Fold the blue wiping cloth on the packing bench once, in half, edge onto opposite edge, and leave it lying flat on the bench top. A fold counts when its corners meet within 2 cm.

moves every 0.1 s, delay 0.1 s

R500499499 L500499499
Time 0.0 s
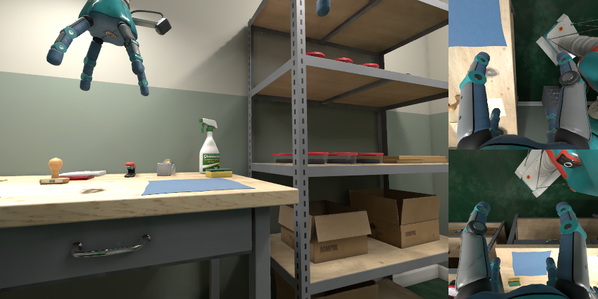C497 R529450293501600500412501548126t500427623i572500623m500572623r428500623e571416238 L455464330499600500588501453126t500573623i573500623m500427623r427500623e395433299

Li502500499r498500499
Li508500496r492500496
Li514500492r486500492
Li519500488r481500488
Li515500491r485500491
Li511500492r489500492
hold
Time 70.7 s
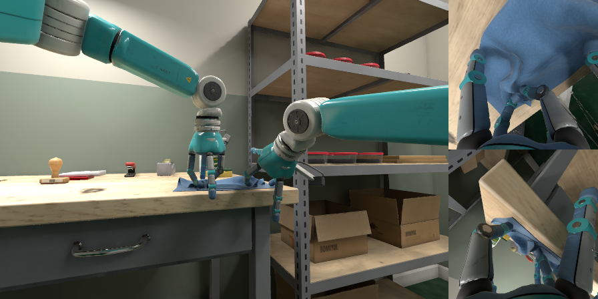C497 R530515373476562575405498470048t500469623i596500609m500531623r404500609e575489268 L493514367497599515597500523000t500501621i578500621m500488621r422500621e435441324

hold
hold
R500499500500500502500
R500499500498500506500
R501499500498500506500
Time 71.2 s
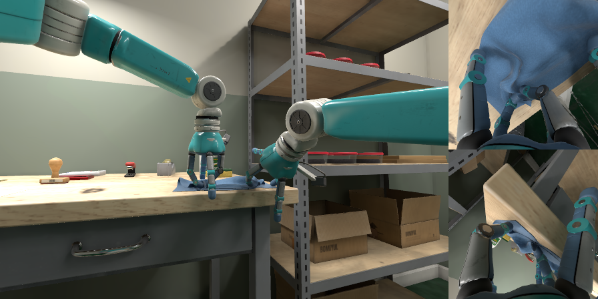C497 R531515373475561575405497470048t500469623i596500609m500531623r404500609e575489268 L493514367497599515597500523000t500501621i578500621m500488621r422500621e435441324

R500500499499500503500
R499501499
hold
R499502499
hold
hold
Rt500499500
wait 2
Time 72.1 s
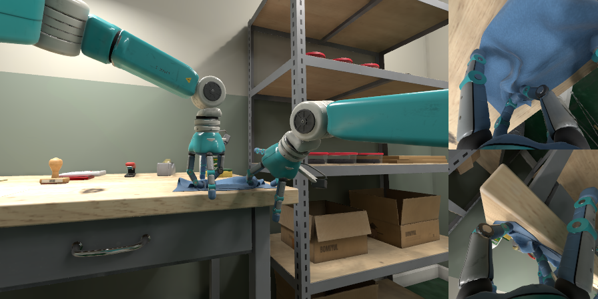C497 R531515373472561574405492470048t500469623i596500609m500531623r404500609e575490268 L493514367497599515597500523000t500501621i578500621m500488621r422500621e435442324

Lt500482486i502500499m500529479r498500499
L499499500501500499500t500494494i508500495m500518490r492500495
L498499500t500507500i513500491m500504499r487500491
L497500499t500512502i512500492m500498502r488500492
L497500499t500512503i511500492m500495503r489500492
R500501499 L497499499t500510503i508500494r492500494
L497500500t500508502m500493503
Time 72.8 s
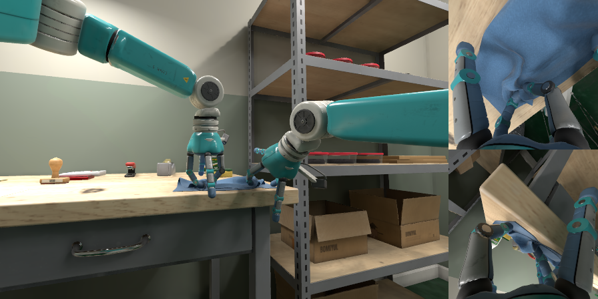C497 R531515373472561574405492470048t500469623i596500609m500531623r404500609e575490268 L492514367498599516597499523008t500512622i593500611m500490622r407500611e433441324

L497500500t500506502m500493503
Rt500500501 Lm500493503
Lm500493503
hold
Lt500501501m500493502
Lt500511501m500483502
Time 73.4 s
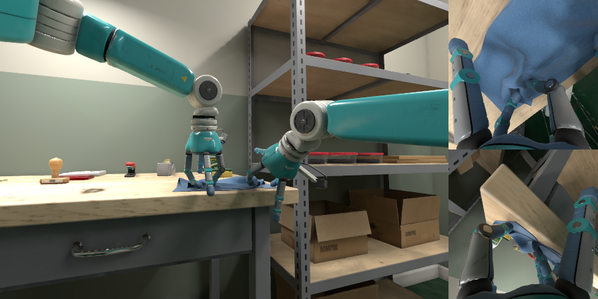C497 R531515373472561574405492470048t500470623i596500609m500531623r404500609e575490268 L492513367498599516597499523015t500516623i596500609m500488623r405500609e433441324

Rt500499500 L497501499t500521500m500472501
L495501499t500523499m500471500
L493501499t500518498m500474499
L493501498t500510498m500480499
L493501498t500496499m500503500
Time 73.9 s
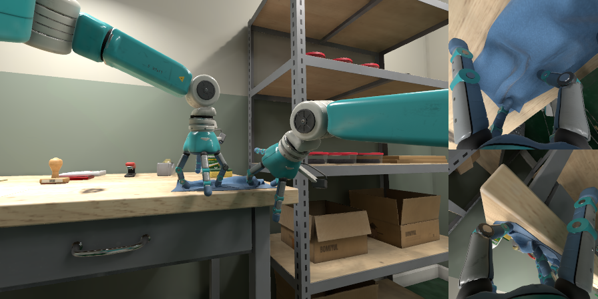C497 R531515373472561574405492470048t500470623i596500609m500531623r404500609e575490268 L490513367498599516597499523066t500541622i596500609m500462622r405500609e431441323

L493500498t500481497i498500501m500524495r501500501
L494500499t500471493i496500503m500537488r504500503
L495501499t500473490i494500505m500538483r506500505
Rt500499500 L496500499t500507504i502500498m500489505r498500498
L496499499t500516507i508500493
